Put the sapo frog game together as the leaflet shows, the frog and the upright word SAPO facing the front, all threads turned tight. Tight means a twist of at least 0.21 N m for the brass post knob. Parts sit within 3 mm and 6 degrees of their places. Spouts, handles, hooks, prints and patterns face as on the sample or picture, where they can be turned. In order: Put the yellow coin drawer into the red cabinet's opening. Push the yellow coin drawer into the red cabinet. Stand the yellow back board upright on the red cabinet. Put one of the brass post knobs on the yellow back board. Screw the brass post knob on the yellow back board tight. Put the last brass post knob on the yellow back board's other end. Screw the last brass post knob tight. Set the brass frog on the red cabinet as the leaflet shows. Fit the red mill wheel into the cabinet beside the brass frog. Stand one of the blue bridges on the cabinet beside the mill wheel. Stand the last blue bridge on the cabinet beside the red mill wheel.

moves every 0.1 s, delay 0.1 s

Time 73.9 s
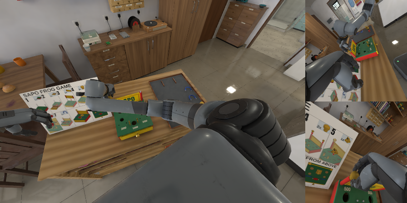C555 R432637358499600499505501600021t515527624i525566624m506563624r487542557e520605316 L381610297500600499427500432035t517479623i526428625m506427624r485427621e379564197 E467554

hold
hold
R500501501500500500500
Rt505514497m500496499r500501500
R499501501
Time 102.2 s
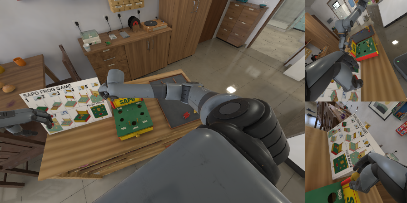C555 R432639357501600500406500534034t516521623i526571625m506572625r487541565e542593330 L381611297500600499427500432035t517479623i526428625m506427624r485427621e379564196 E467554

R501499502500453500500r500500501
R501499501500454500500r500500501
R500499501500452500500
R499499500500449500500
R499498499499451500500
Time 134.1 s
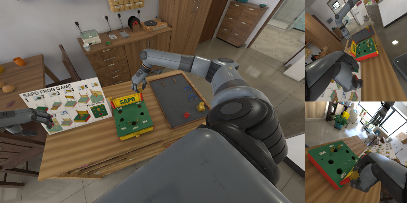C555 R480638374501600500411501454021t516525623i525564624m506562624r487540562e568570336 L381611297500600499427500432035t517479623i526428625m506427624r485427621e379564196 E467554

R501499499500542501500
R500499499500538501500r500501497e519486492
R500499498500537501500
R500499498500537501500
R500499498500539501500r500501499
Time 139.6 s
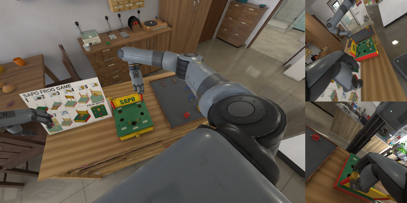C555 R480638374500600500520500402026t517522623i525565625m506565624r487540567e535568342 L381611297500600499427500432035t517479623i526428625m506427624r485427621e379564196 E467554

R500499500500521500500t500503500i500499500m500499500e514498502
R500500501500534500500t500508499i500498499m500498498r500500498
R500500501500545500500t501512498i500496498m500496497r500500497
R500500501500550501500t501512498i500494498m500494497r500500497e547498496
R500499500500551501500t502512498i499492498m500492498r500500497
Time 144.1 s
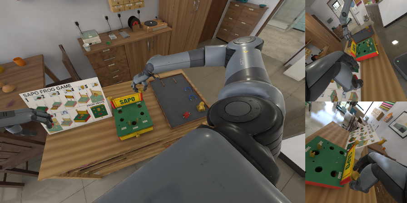C555 R480638375501600501401501489033t517522624i526571625m506571625r487540567e573553337 L381610297500600499427500432035t517479623i526428625m506427624r485427621e379564197 E467554

R499500499500454499500e465517511
R500500499500450499500
R500500500500448499500
R501501500500447498500e448509507
R501500500500447498500
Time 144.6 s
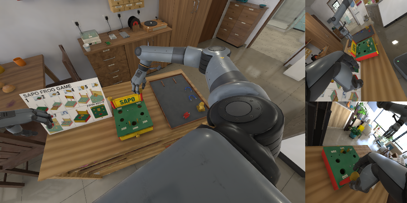C555 R480638374499600500446500416033t517522624i526571625m506571625r487540567e554563342 L381611297500600499427500432035t517479623i526428625m506427624r485427621e379564196 E467554

R501500500501451499500
R501500500501462499500
R502500500501474498500e480498499
R501500500501487498500
hold
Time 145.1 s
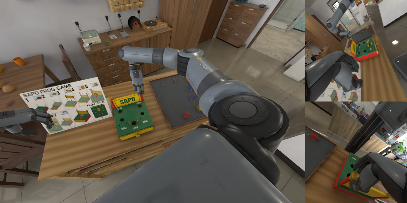C555 R480638374499600500522500402033t517522624i526571625m506571625r487540567e535564343 L381611297500600499427500432035t517479623i526428625m506427624r485427621e379564197 E467554

R501500500500500500500
hold
hold
R500500500500501500500t500505500i500495500m500495500
R500500500500502500500
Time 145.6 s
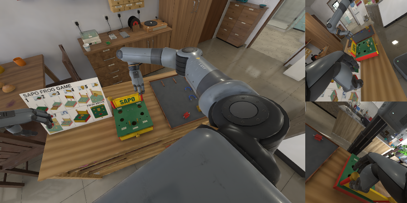C555 R480638374500600500525500403033t517522624i526571625m506571625r487540567e534563343 L381611297500600499427500432035t517479623i526428625m506427624r485427621e379564196 E467554

R500500500500503500500t500505500i499494500m500495500
R500500499500503500500t500499500i499494500m500494500
R500500499500503500500i499494500m500495500
R500500499500505500500i500499500m500494500
R499500500500512500500t501506499i500498499m500499499
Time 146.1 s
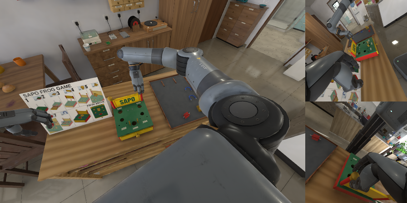C555 R480638374500600500520500402025t516523624i525564625m506564625r487540567e535564343 L381611297500600499427500432035t517479623i526428625m506427624r485427621e379564196 E467554

R499501501500521500500t501512498i500496498m500498498r500500498
R500501501500534500500t501515497i499493498m500496498r500500497e527497501
R500500500500546500500t502511498i500494499m500497499r500500497
R500499499499551501500i499493498m500496498r500500497
R500499499499549501500t502511498i499492498r500500497e548492493
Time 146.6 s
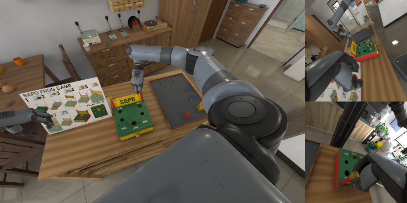C555 R480638374501600501469501405022t516525624i525564625m506563625r487540564e546563343 L381611297500600499427500432035t517479623i526428625m506427624r485427621e379564196 E467554

R500499499500537501500t502513497m500495498r500500497
R500499499500523501500t503514497r500500497
R500499499500517501500r500500497
R500499499500517500500
R500499499500517500500t503512497m500496498r500501498
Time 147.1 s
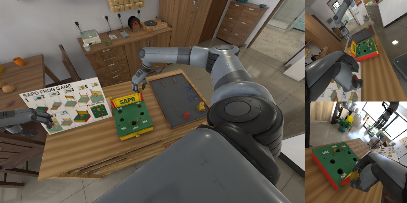C555 R480638374500600500419500441022t515525624i525564625m506563624r487540559e563560340 L381611297500600499427500432035t517479623i526428625m506427624r485427621e379564196 E467554

R500499499500518501500t503514497m500495498e512490497
R500499499500526500500r500501499
R500500500500535500500i499492497r500501499
R500499500501536500500r500502499e516479494
R500499499501531501500
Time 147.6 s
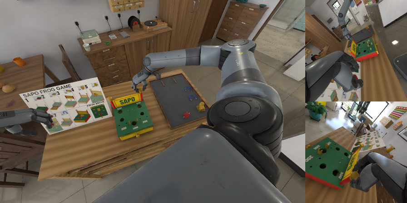C555 R480638374501600499401501484021t516525624i525564625m506562624r487541557e572554338 L381611297500600499427500432035t517479623i526428625m506427624r485427621e379564196 E467554

R500499499500527501500
R500499499499526501500e507498496
R500499498500527500500
R499499498500530500500
R499500498501533500500
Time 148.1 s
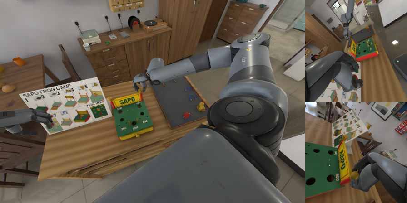C555 R480638374501600499408501539021t515526624i525564625m506563624r486543556e577550335 L381611297500600499427500432035t517479623i526428625m506427624r485427621e379564196 E467554

R499500498501538500500
R499500499500545500500t505513497e492522502
R499500499500550500500
R499500499501552500500
R499500500501551499500e467527509
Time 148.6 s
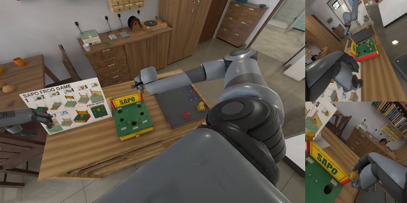C555 R480639375500600499462501592021t516526624i525564625m506563624r486543556e575562335 L381611297500600499427500432035t517479623i526428625m506427624r485427621e379564196 E467554

R499500500500551499500
R499500500500546499500
R499500500500537499500e468516504
R499500500500524499500
hold
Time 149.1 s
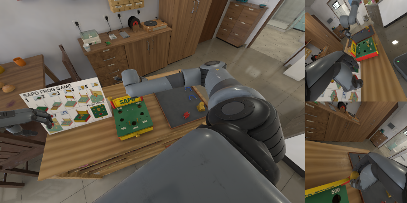C555 R480638375499600500550501587021t517526624i525564625m506563624r486543556e556575339 L381611297500600499427500432035t517479623i526428625m506427624r485427621e379564197 E467554

R499500500500502499500
hold
hold
R499500500500499499500t501507499i500495499m500498499
R499500501500497499500t499500500i500499500m500499500
